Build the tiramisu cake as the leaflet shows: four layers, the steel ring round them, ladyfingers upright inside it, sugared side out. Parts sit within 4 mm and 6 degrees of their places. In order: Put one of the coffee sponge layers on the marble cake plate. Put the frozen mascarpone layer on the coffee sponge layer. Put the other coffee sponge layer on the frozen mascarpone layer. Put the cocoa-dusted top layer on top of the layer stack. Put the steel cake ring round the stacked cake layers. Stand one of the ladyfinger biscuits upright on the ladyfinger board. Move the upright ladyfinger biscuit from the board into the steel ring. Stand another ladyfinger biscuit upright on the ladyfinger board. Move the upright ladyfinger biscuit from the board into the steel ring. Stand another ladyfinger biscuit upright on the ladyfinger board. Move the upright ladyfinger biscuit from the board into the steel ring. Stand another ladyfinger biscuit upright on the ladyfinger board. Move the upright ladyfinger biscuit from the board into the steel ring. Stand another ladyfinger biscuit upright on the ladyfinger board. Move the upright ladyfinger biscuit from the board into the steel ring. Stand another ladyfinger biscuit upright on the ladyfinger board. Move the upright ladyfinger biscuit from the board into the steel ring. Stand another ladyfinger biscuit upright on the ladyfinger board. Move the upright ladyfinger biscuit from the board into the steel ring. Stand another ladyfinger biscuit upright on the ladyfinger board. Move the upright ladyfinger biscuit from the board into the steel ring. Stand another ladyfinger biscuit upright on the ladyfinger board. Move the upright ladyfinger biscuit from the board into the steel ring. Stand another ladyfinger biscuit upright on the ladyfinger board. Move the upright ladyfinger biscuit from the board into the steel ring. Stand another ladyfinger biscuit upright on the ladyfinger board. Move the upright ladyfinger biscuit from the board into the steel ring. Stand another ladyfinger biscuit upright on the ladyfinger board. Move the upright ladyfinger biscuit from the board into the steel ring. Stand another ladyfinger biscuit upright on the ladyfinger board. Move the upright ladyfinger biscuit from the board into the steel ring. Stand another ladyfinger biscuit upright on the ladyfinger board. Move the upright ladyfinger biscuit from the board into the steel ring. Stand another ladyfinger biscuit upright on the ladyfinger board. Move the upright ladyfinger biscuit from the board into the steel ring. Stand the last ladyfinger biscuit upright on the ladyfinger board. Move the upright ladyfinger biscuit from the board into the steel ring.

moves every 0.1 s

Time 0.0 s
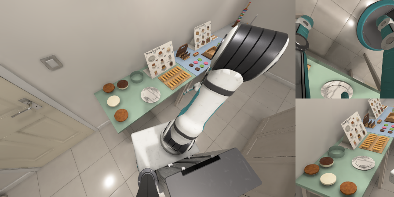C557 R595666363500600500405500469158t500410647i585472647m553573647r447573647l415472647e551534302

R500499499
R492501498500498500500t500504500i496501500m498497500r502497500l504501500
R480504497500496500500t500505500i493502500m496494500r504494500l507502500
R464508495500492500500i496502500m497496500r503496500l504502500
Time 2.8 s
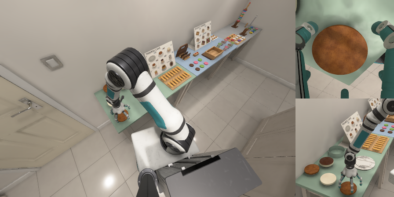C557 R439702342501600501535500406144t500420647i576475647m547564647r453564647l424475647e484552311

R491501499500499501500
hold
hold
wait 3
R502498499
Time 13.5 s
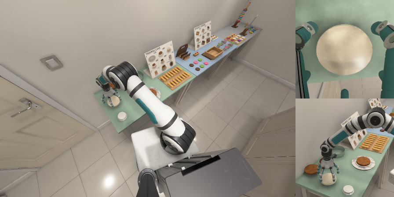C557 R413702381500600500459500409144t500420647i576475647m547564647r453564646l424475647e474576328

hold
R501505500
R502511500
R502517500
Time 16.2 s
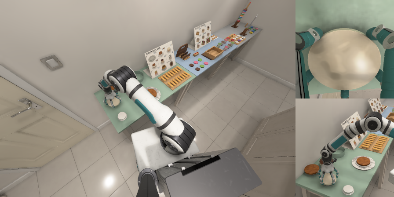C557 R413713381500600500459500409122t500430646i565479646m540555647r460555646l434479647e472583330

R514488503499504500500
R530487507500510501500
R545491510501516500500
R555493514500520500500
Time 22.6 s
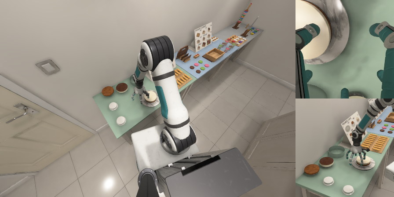C557 R481698385500600500401500516136t500424647i572476646m544561647r455562646l428477646e507553332

B546482500
B548482500
B548482500
B545482500
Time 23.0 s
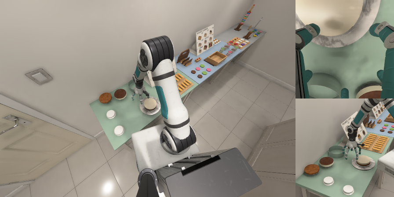C557 R481699385500600500401500516136t500424647i572476646m544561647r455562646l428477646e507553331

B541484499
B536486499
B528489500
B520492500
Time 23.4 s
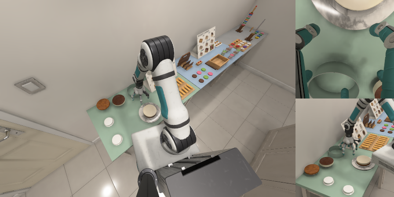C557 R481699384500600500401500516136t500424647i572476646m544561647r455562646l428477646e507553330

B511496500
hold
hold
hold
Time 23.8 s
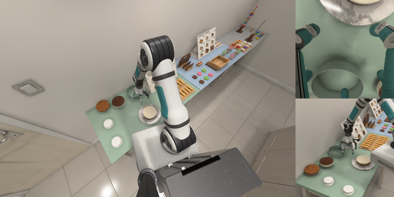C557 R481698385500600500401500516136t500424647i572476646m544561647r455562646l428477646e507552331

hold
hold
hold
hold
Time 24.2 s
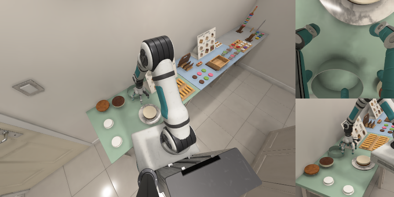C557 R481699385500600500401500516136t500424647i572476646m544561647r455562646l428477646e507553331

R490499497500498500500m501501500l499500500
R476500494500495500500t500496500i504499500m503504500r498503500l496499500
R460501490500491500500t500493500i507498500m505506500r496506500l492498500
R449501487500489500500m504505500r496506500l493498500
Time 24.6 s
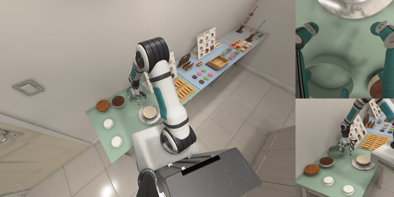C557 R471699383500600500400500509144t500420647i576475646m547565647r453565646l424476647e501554330

R443501485500488500500t500496500i504499500m502503500
R442501485500488501500
R442502486500488501500
R441502486500489501500
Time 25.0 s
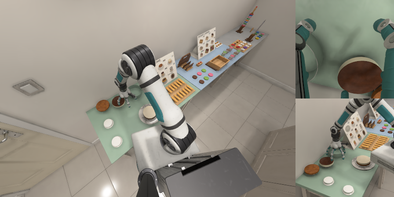C557 R445700377501600500400501491153t500416647i580474646m549568647r451568646l420474646e489559327

R441501485500490501500
R441501485500490501500
R441501486500491501500
R441501486500492501500
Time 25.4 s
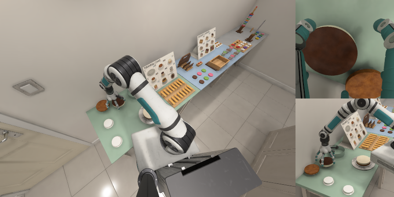C557 R419701371501600500403501476153t500415647i580474646m549568647r451568646l420474646e476568324

R442501485500492501500
R445501486500493501500
R456501489500495501500
R470500492500496501500
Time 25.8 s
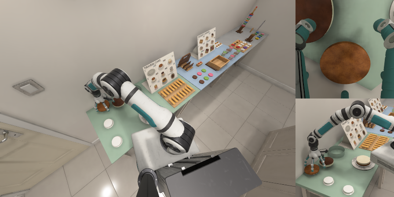C557 R396702366501600500406501466153t500416647i580474646m549568647r451568646l420474646e466580320

R485499496
hold
hold
hold
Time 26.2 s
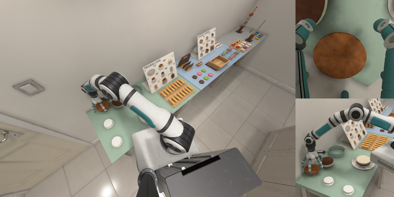C557 R391702365500600500406500465153t500416647i580474646m549568647r451568646l420474646e464583320

R499503496501500502500t500497500i503499500m502503500r498502500l497499500
R496507492502501503500t500499500i501500500m501501500r499501500l499499500
R495510491503501503500t500496500i504499500m502503500r498503500l496499500
R495511492504500503500t500496500i504499500m502503500r498503500l497499500
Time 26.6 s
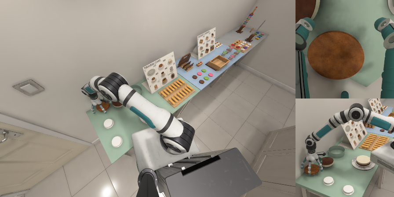C557 R389705363497600503406498465158t500413647i583473646m551570647r449570646l417473646e463583318

R497510495t500497500l497499500
R500508498
R502505500
R503502501
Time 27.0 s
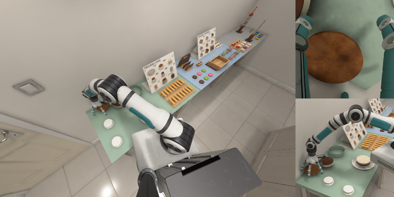C557 R388709362496600505406498465158t500410647i586472646m553573647r447573646l414472646e462585318

R505500502
R507499504
R508498505
R508499505
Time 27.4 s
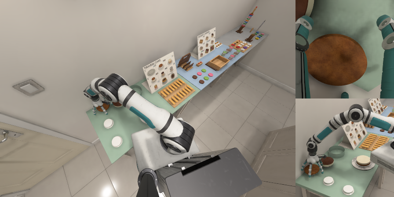C557 R391709363495600505406497465158t500411647i586472646m553573647r447573646l414472646e463584319

R507499504
R506499503
Rt500499499
hold
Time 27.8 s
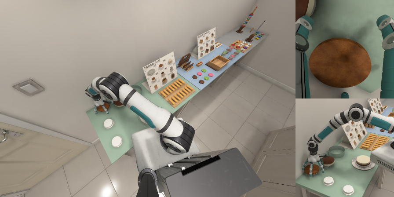C557 R392710365495600505406497465158t500411647i586472646m553573647r447573646l414472646e464583320

R502498500t500498499
hold
hold
hold
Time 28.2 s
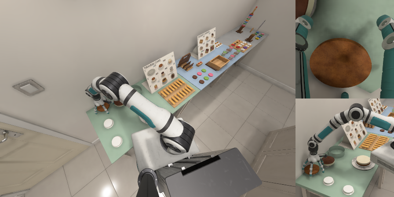C557 R393709365495600505406497465158t500410646i586472646m553573647r447573646l414472646e464583320

R499500499499500499500
R498502498498500498500t500499500
R498504498497500497500
R499505499497500497500t500501500
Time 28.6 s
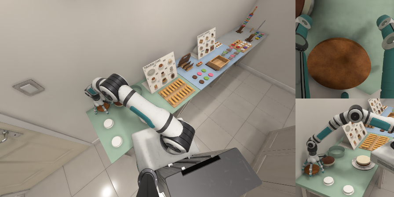C557 R392711365498600502406499465158t500409646i586472646m553573647r447573646l414472646e463587320

R500504500
R501503500499500499500t500502500i497501500m499499500r501498500l502501500
R501501501t500503501i496501501m498497501r503496501l504501501
R500500501t500507502i491503503m495492503r506492503l509503503
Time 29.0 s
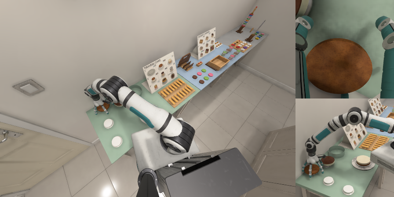C557 R391713365501600500406501465158t500411646i583473647m552572647r449571646l416473647e462590321

R500499501t500503500i498501500m499498500r501498500l502501500
R500498501t500503499i497501499m499498499l503501499
R500498501t500502499i499500499m500500498r498502499l497499499
R499498501t500503500i497501499m498498499
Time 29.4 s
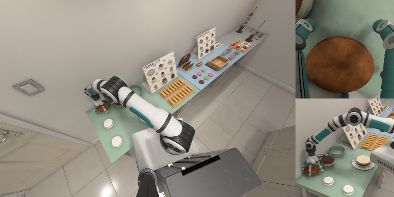C557 R391713366501600500406501465152t500417646i579475647m549567647r450569647l420474647e462591321

R499499501t500504500i496501500m498497500
R500499501t500504500i496501500m497497500
R501499501t500503500i496501500m497497500
R501499501t500502500m498497500
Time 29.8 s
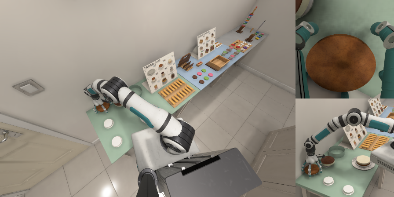C557 R390713366500600500406500465147t500421647i574476647m546564647r449570647l418473647e462592322

Rt500502500
hold
Rt500501500i498501500m498498500
R500499500t500501500i497501500m498497500
Rt500502500l498500499
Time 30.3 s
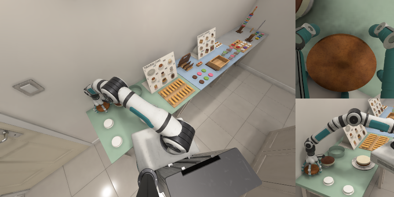C557 R390713367500600500406500465141t500424647i571477647m544560647r450569647l419473647e461592322

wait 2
Rt500501500
Rt500499501i496501501m498497501r501497501l502502501
Rt500503501i491503501m494493501r505492502l508504502
R501498500t500507501i486505501m491488501r509487503l514505503
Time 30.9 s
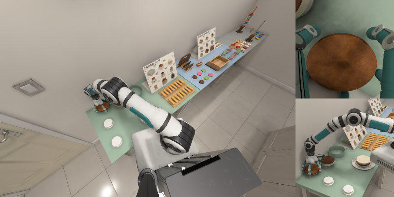C557 R390713367500600500406500465132t500427648i564479648m540555648r453564648l424475649e462592322

Rt500509500i486504500m491488500r509488502l514505502
Rt500508500i489504499m493490499r507491501l511504501
Rt500506500r506492501l511504501
hold
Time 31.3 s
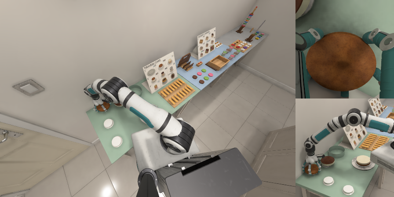C557 R390713367500600500406500465121t500431648i558481647m538551647r457560649l429476649e462592322

Rl510504501
Rl509504501
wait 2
R505489498500501500500
R512480495500502500500m493494500
R528479488500505501500
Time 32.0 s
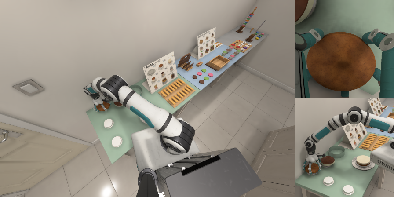C557 R392709366500600500406500467121t500432647i557481647m537550647r457560649l429476649e463587321

R543484481500508500500
R553488476500511500500i494502500m494493500
R558492474500512500500r505492501
R562495475499513500500
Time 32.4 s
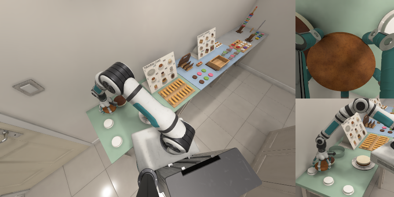C557 R413704356499600501402499481121t500432647i557482647m537551647r457560649l429476649e472567317

R563497478499514499500
R563498483500515499500
R563498486500516499500
R564498490499518499500
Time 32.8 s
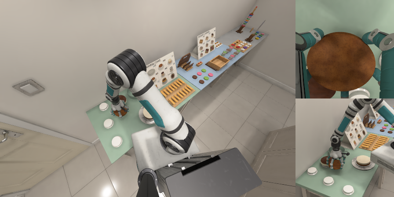C557 R440703349500600500400499504121t500432647i557481647m537550647r457560649l429476649e484554315

R564497493499519499500m494494500
R563497496500520500500
R562498498500522500500
R561498500500523499500
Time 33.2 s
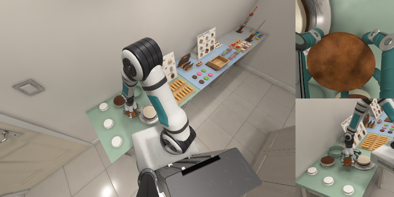C557 R467703347499600500406499534121t500432647i557482647m537550647r457560649l429476649e496547316

R561498501500524499500
R560498502500525499500
R557498503500526499500l507504501
R547498503500522499500
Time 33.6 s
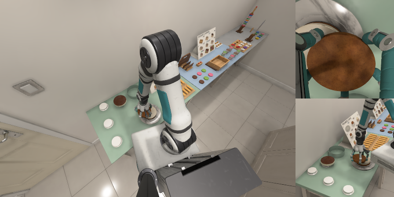C557 R492702347499600500426500567121t500432647i557482647m537551647r457560649l429477649e509543319

R535498502500517499500
R520499501500509499500
R507499500501503500500
R501499500
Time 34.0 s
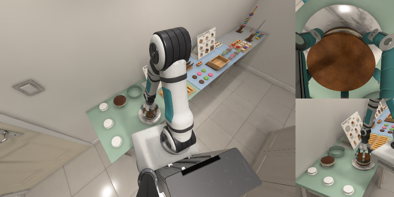C557 R502702348500600500437500578121t500432647i557482647m537551647r457560649l429477649e514542320

hold
R501500500500500499500
R501503500
R501507500
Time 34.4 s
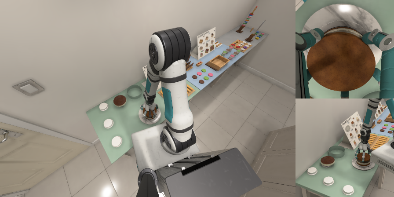C557 R502703348500600500438500578121t500432647i557482647m537551647r457560649l429477649e514542321

R501509500
R501508500
R501506499
R501504499i495502500m495495500r505493501l506503501
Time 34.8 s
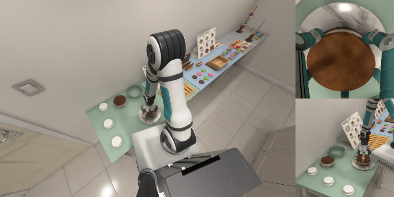C557 R502706348500600500437500578121t500432647i557482647m537551647r457560649l429477649e512545324

Rt500502500i498501500m498498500r502497500l503501500
Rt500499500i501500500m500501500r500501500l499500500
hold
Rt500499500m500501500r500500501
Rt500499500i501499500m501501500r499500500l499500500
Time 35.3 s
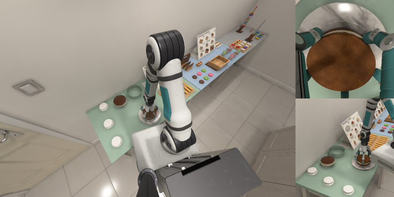C557 R502707348500600500437500578124t500430647i558481647m538552647r456561649l427476649e512546325

Rt500497500i502499500m501502500r499501501l498499501
Rt500493500i507497500m504506500r496506500l493498500
Rt500490500i513496500m508511500r494509499l490497499
Rt500490499i517495499m509512499r494508498
